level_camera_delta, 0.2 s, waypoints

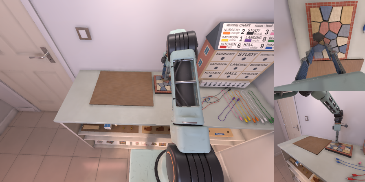R 225 636 672, 0 100 -1, 19 -1 -98, 47. Base. Camera 707, 0 78 62, 100 0 0

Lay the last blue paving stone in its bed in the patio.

R534506502501521499495 B500500500
